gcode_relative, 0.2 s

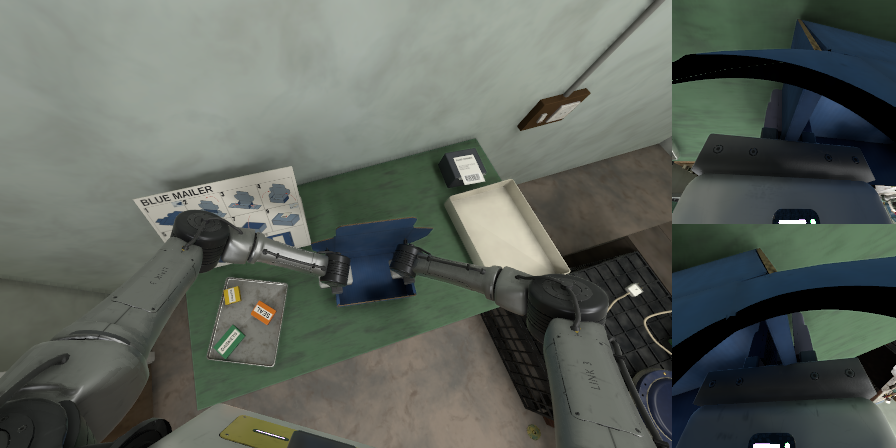R 432 -173 25, 9 -23 -97, 34 -91 25, 22. L 348 45 26, 0 0 -100, 35 -94 0, 9. Base. Head 13 69. Camera 215 12 883, 35 8 -93, 23 -97 0

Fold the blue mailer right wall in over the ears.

T1 G91 G1 X-0.6 Y2.5 Z6.2 A1.6 B0.5 C0.2 S20.7
T2 G91 G1 X0.2 Y0.4 Z0.5 A0.0 B0.0 C0.0 S7.3
